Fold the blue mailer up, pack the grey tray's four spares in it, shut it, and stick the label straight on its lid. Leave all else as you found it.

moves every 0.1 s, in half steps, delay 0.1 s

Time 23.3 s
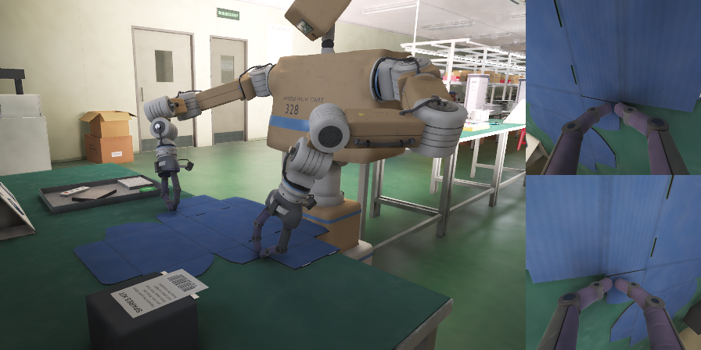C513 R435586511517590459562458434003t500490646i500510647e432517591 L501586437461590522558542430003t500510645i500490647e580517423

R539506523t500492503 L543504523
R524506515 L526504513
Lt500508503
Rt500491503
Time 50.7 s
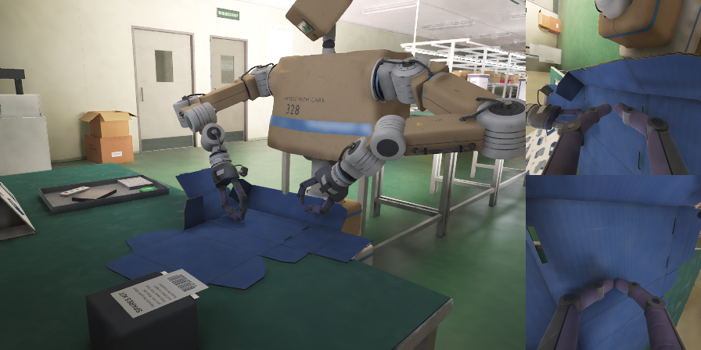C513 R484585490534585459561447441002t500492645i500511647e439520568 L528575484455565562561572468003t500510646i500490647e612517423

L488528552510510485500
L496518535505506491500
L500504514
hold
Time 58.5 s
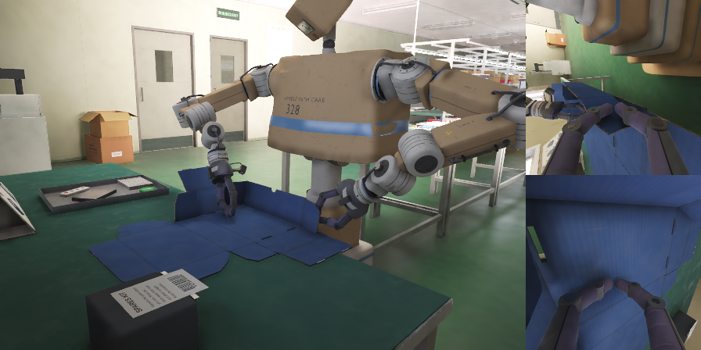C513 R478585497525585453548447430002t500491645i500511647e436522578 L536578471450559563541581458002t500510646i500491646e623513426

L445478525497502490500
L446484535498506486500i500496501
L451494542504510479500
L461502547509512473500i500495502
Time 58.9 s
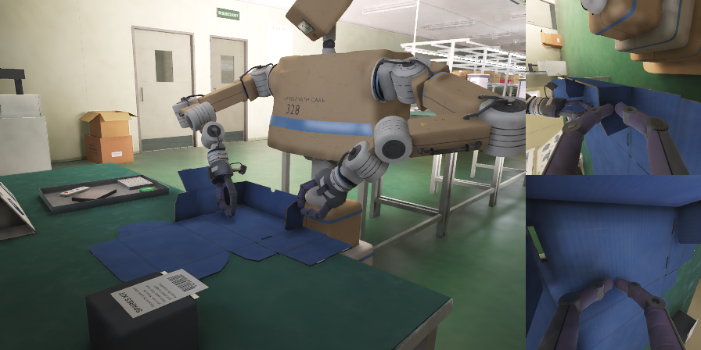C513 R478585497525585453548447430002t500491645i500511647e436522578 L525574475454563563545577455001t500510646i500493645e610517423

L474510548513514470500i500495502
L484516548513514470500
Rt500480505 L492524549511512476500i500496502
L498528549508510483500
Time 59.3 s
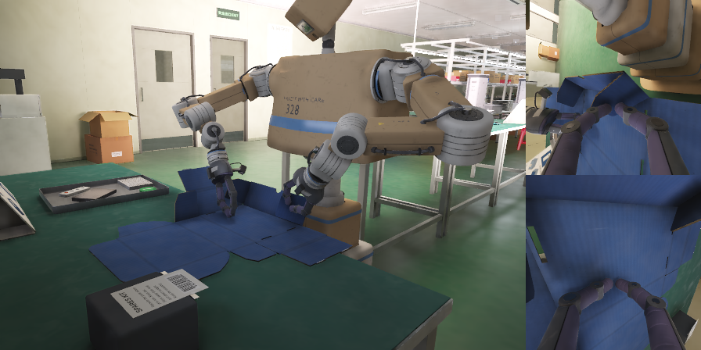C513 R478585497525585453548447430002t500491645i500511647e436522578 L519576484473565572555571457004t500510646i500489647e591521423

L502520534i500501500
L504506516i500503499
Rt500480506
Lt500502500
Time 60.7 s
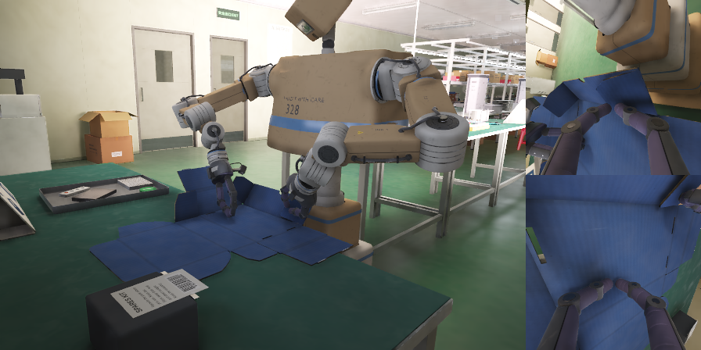C513 R478585497525585453548447430003t500491645i500511647e436522578 L519580491481564575559568457004t500510646i500490647e584524425

Rt500480506 L518456431486484532500
L533464421481480543500t500500501
L549484420482476551500t500498500
L557502421484474552500
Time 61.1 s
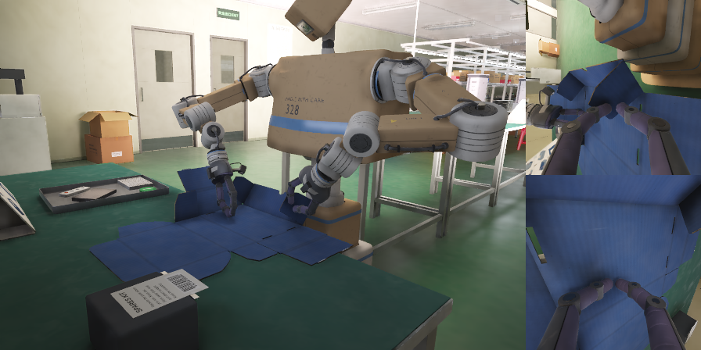C513 R478585497525585453548447430002t500491645i500511647e436522578 L522573478461564566549575455006t500513647i500490647e603518422

L549508436487480542500
L526506465492490521500
Rt500481506
hold
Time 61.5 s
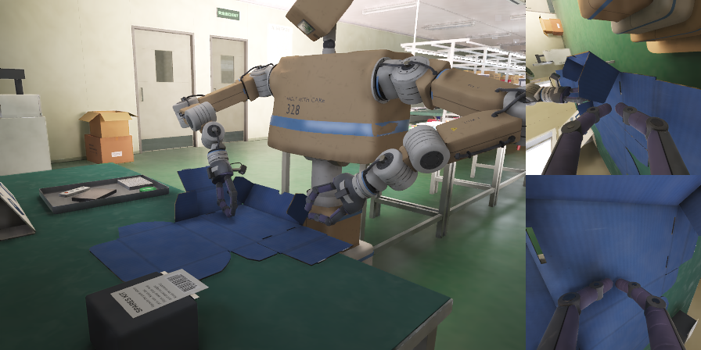C513 R478585497525585453548447430003t500491645i500511647e436522578 L531574465437556554533582454004t500511647i500490647e626511427

L500498504
hold
R500504504 L490494487507490493500
R502492502 L469488461523472477500
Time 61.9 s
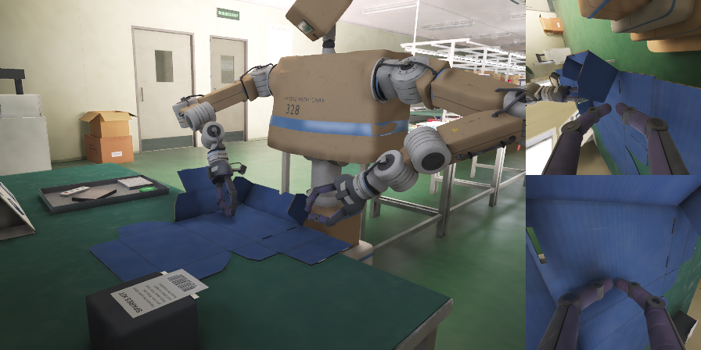C513 R478585497525585453548447430002t500491645i500511647e436522578 L531574465437556554533582454004t500511647i500490647e627511427

R511482505502498502500 L454484439536458465500
R527480511504494500500t500485504 L449482432540454461500
R553484518508488497500t500491502 L452486433538454463500
R580488527512482497500t500498500 L454490433540454463500
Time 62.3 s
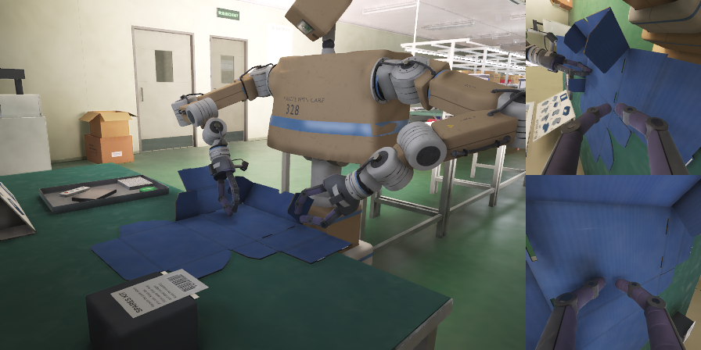C513 R480582498526585455549448430016t500478650i500511647e436520576 L523572454435558550558580483004t500511647i500490647e621513425

R588494532514478496500t500506498 L455498429542454465500
R584500530514478496500t500513497 L455506427542454467500
R563510525510484497500t500512497 L455516427544454466500
R532520514t500509497 L457522431545454468500e433512492
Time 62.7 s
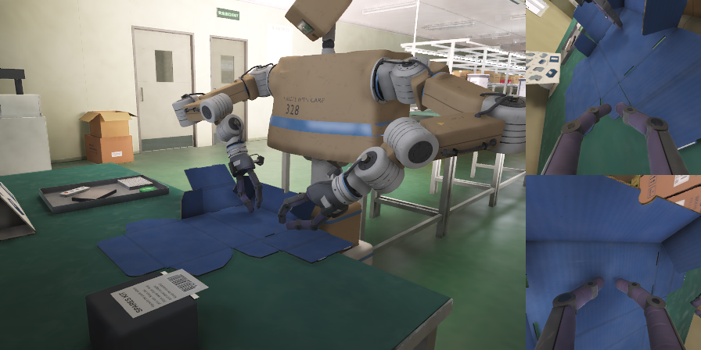C513 R497582503533588466558453433013t500481649i500511647e439520567 L513572439435560547575561527004t500511647i500490647e611516422

R509526507 L462538448541458473500
R502532504 L464566468535464476500
R500526504 L475568491524478485500
Rt500497502 L488538499511488493500
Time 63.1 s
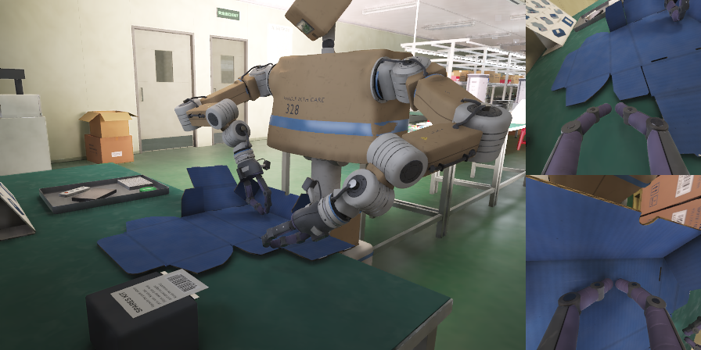C513 R501587505535589469559454434002t500492645i500511647e441523566 L505580427433559546571532563004t500511647i500490647e598520422

R500502502500500500500t500497502 L498508502502496498500
Rt500497502
Rt500497501
Rt500497501
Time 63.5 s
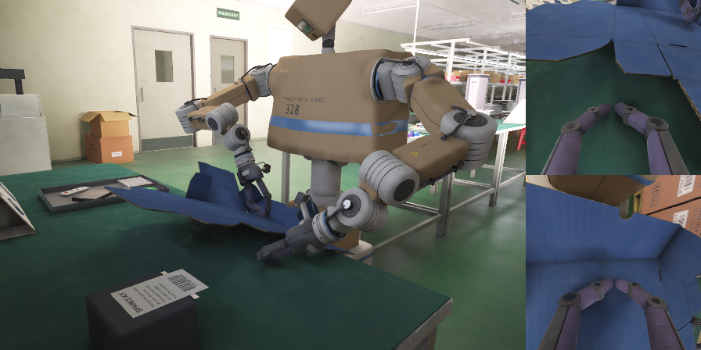C513 R501589505535589469559454434003t500491646i500511647e442525566 L503585427433558546569526568004t500511647i500490647e594523423

L493498511500500502500
Rt500496501 L481500524502500502500
L470502536502500504500
L467502540502500504500
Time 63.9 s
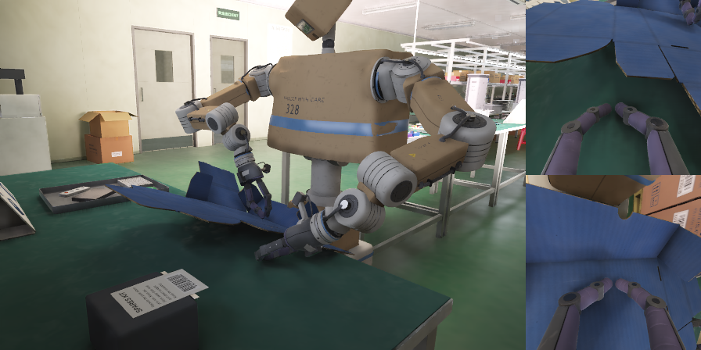C513 R501589505535589469559454434003t500490646i500511647e442525566 L501586429433558546569526568004t500511647i500490647e594524424

L472500534
L488500518
hold
hold
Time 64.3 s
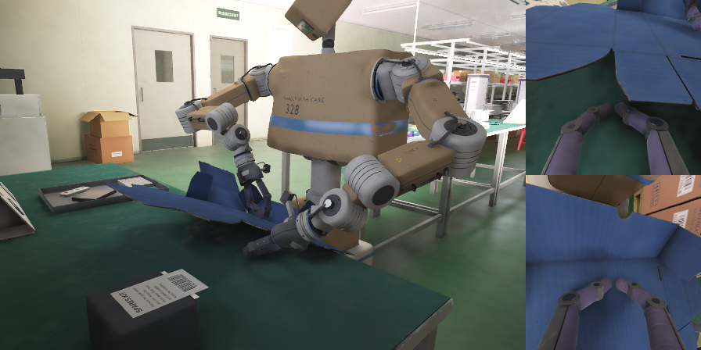C513 R501589505535589469559454434004t500490646i500511647e442525566 L496586434432556547569526568004t500510646i500490647e591526425

L500498502t500501500
R498488500494500501500 L500498502500500500500
R496466500486502504500
R496458484478504503500t500497501 Lt500501500
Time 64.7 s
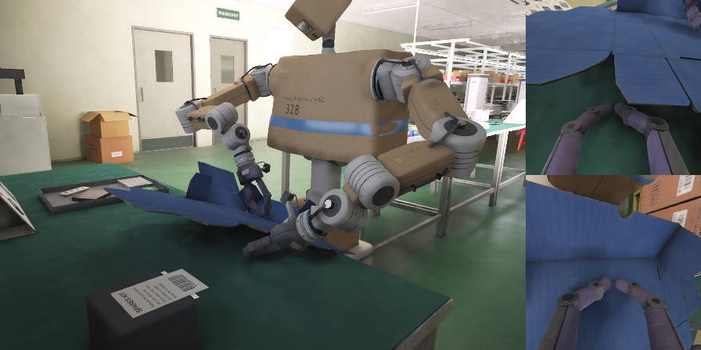C513 R501587505534588467559452435005t500488646i500511647e441524567 L496587434432556547568526568004t500510646i500490647e591526425

R497464458478504499500t500500501
R500480430479502492500t500502500
R499490407481502490500t500503499
R499500405481502490500
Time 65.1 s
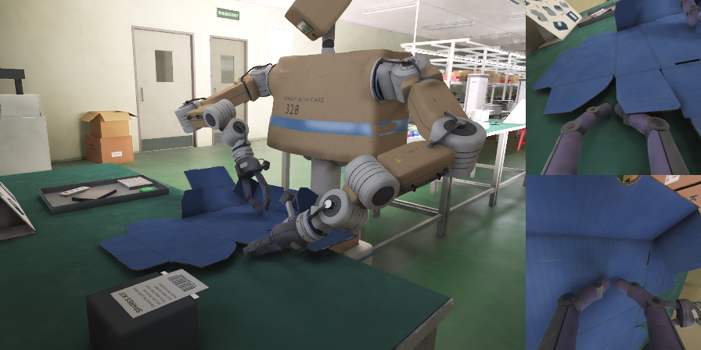C513 R500581494535581454557442442006t500488647i500511647e441524568 L496587434432556547568526568004t500510646i500490647e591526425

R500508419483502492500
R501518445487502493500
R501528476494500497500
R502526496
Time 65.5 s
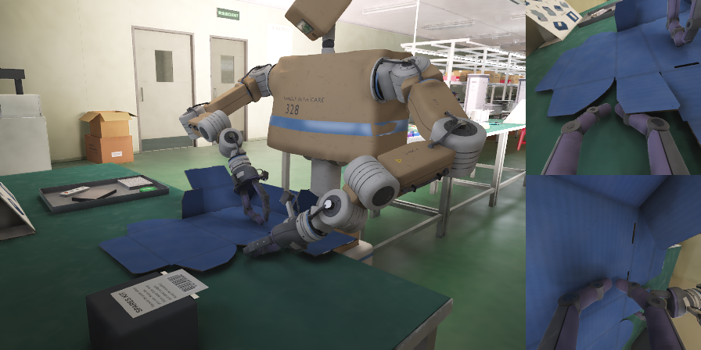C513 R500584479539575446553434447004t500490646i500511647e445529564 L496587434432556547568526568004t500510646i500490647e591526425

R500516502
Rt500496502
Rt500493503
Rt500491504 Lt500502501
Rt500490504 L501486510498500496500
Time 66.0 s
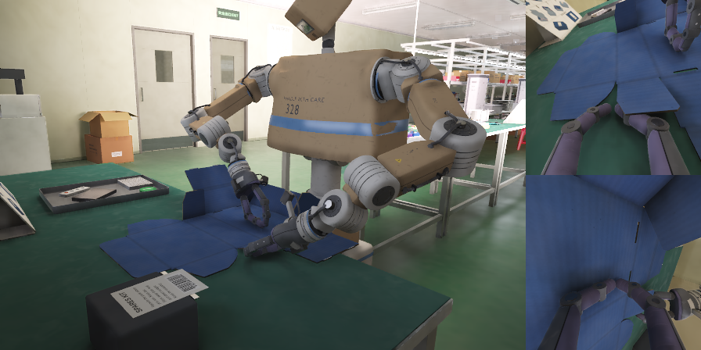C513 R500586478539574446553434447000t500495643i500511647e446531564 L496587434432556547568526568004t500510646i500490647e591526425

Rt500489505 L501466522491498491500
Rt500488505 L496450533486498488500
Rt500487505 L488448538484498488500
Rt500486505 L479454545486498488500
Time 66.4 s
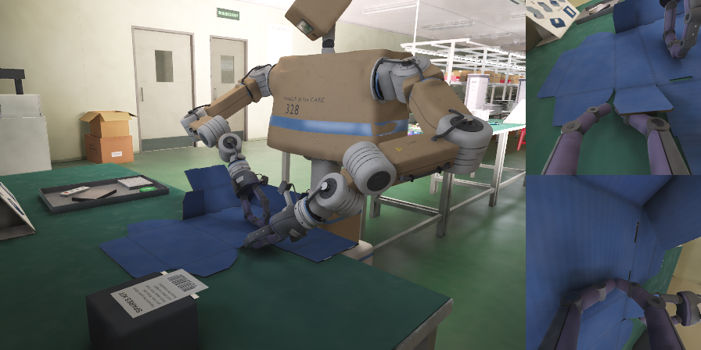C513 R500586478539574446553433447000t500494644i500511647e446531564 L496582437434562544569526567005t500511646i500490647e593524424

Rt500486505 L470466550486498488500
Rt500485506 L464480551486500488500
Rt500484506 L460492549486500486500t500500499e432488504
Rt500483506 L459506547486498486500t500499500e427488509
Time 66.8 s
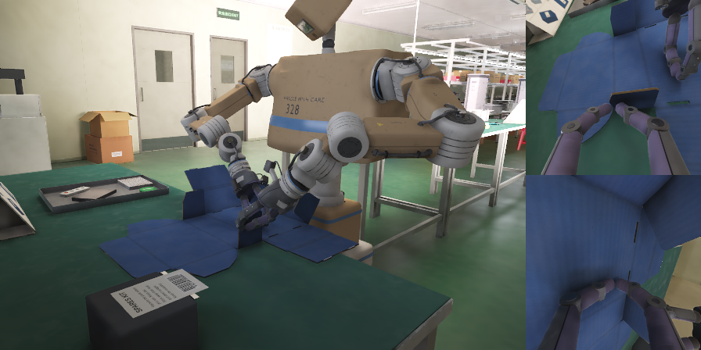C513 R500586478539574446553433448000t500493644i500511647e446531564 L490576446440571536571526566005t500511646i500490647e587522423

L461518545484498484500
Rt500483506 L466530538484498484500
Rt500482506 L472540534484498486500
Rt500481506 L481536522489498489500
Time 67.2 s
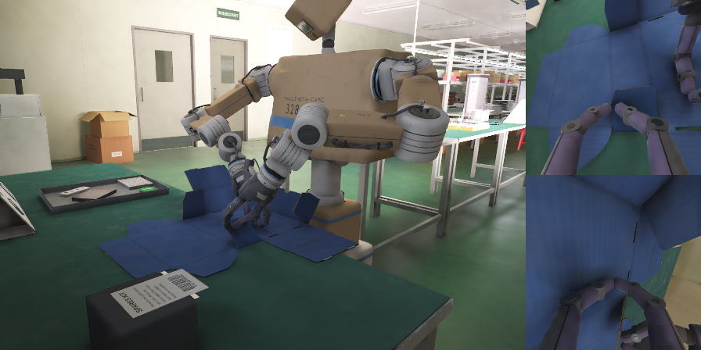C513 R500586478540574446553433448001t500493645i500511647e446531564 L483579455448581528573525564004t500510646i500490647e572520426

Rt500481505 L491518511493498495500t500501500
Rt500480505
Lt500503501
Rt500480505 Lt500504502
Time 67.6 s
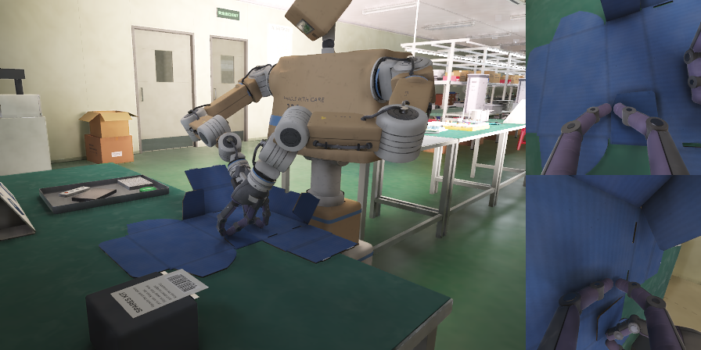C513 R500585478539574445553433448002t500491645i500511647e446531564 L480584457452585523574525563002t500508645i500490647e566521429

R501510506 L511486491504500503500t500517502i500488500
Rt500480506 L527454475514502512500t500533501i500477500
L540426465521502520500t500543498i500466500
L544414464521504522500t500552492i500462500
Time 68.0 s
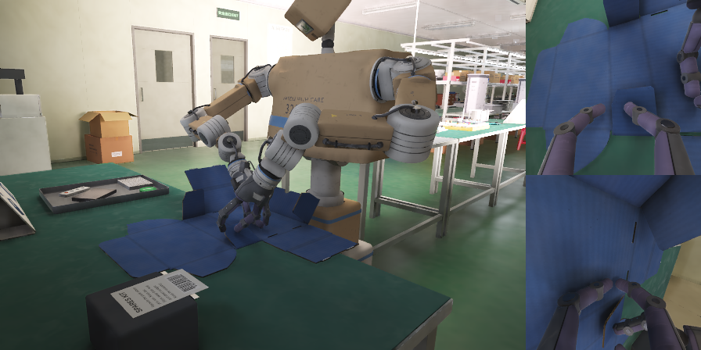C513 R500585478540574445553433448003t500491645i500511647e446531564 L483578454448580528573525564039t500531647i500476647e570520427

Rt500480506 L532428480530504515500t500542495i500460499
L518452496549504504500t500520501i500468499
L505474511566504496500t500503504
L498484520572504495500t500497504
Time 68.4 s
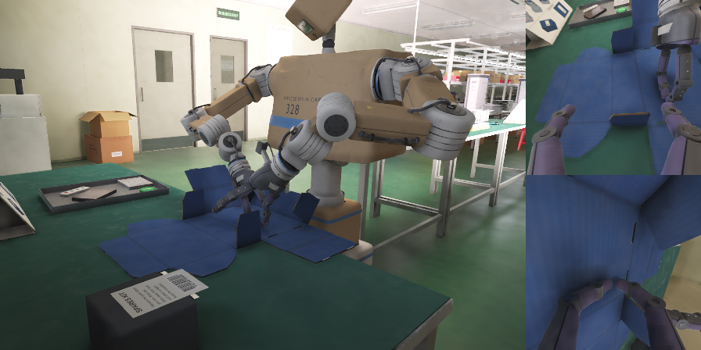C513 R500585478539574445553433448003t500490645i500511647e446531564 L488566451443566549572512568126t500577644i500431647e583518422

L495486525570504496500t500500501
L498488531572504493500t500499500i500499500
L497490525556502495500t500499500
L500494514528500497500
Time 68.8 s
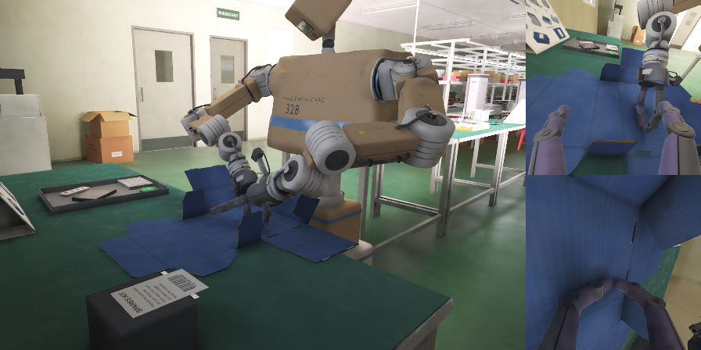C513 R500585478539574445553433448003t500491645i500511647e446531564 L488563457447537576574475563126t500575646i500426647e576522426

L501496506508500499500
hold
hold
Rt500481506
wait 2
Rt500481505 L500496504
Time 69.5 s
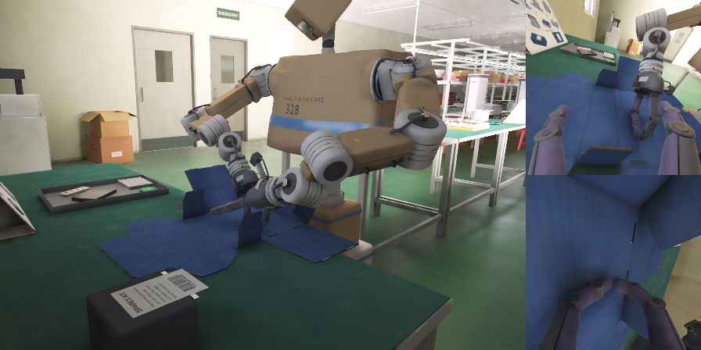C513 R500585478539574445553433448003t500491645i500511647e446531564 L488562458447531579573470561126t500574646i500426647e573523427

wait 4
Lt500505498i500496498
Lt500514492i500486493
Lt500522485i500477486
Rt500482506 Lt500523483i500477484
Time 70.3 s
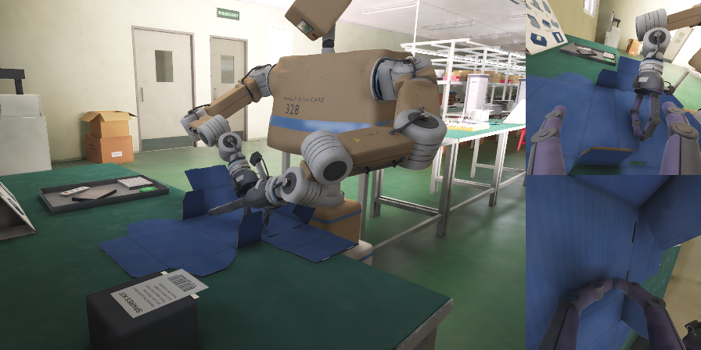C513 R500585478539574445553433448003t500491645i500511647e446531564 L487562458447531579573470561126t500583641i500418643e573523427

Lt500514488i500484488
hold
hold
L502496504
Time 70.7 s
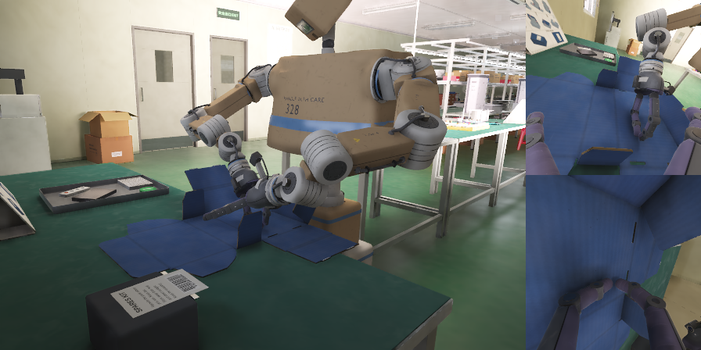C513 R500585478539574445553433448003t500491645i500511647e446531564 L487562458447531579573470561126t500601627i500398629e573523427

Rt500481505 L505502505
L512528513500502500500
L521554522500504500500
L529560527500504500500
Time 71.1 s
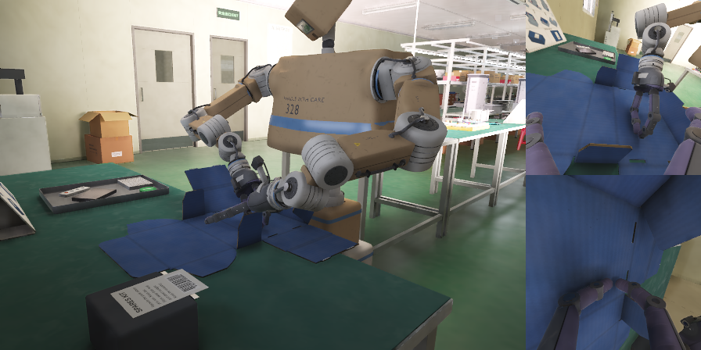C513 R500585478539574445553433448003t500491645i500511647e446531564 L489566459448531579574470560126t500601627i500398629e574524427

L534546530500504502500
L538516532502504502500
L543490535504502502500e554518496
L543472535504502503500
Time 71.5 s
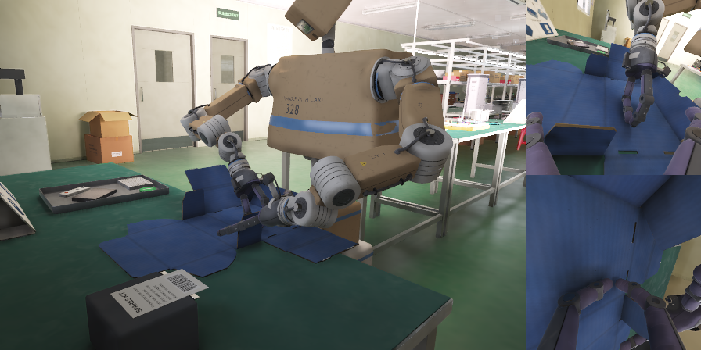C513 R500585478540574445553433448003t500491645i500511647e446531564 L496574465449530581576471558126t500601627i500397629e578530429

L545466537507504505500
L545470537509506507500
L547476539509506509500i500503502
L551484540507508511500
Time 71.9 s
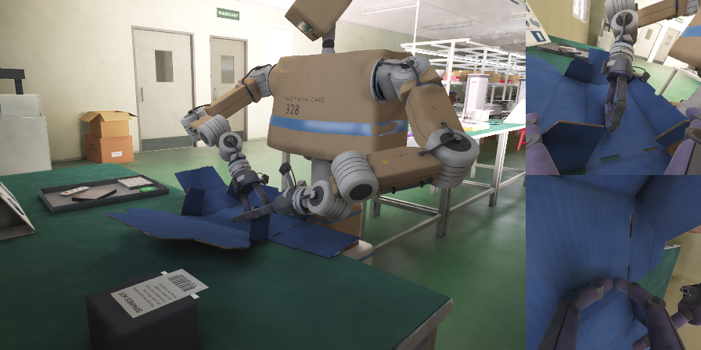C513 R501585478540574446553433448003t500491645i500511647e446531564 L504568471450525583579472555126t500601627i500396627e590533428

L553492542505508511500i500503503
L553504542504508514500i500502501
L551516540504508516500
L546528535501510522500
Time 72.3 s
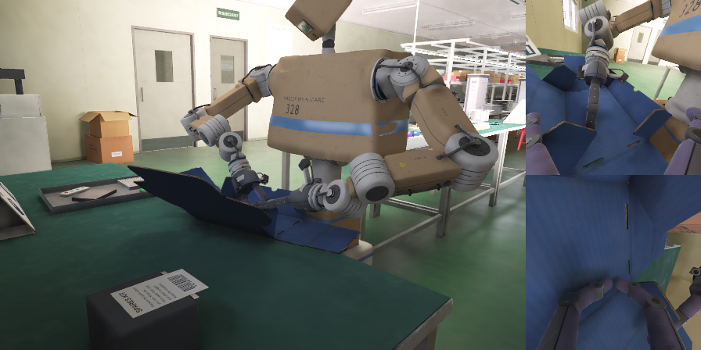C513 R501585478540574446553433448003t500491645i500511647e446531564 L514566478452519586584482551126t500601627i500398629e600535430

Rt500482505 L538540530497512529500
L526552519493512539500i500499499
L514556512491508545500i500498499
L494548519493482529500
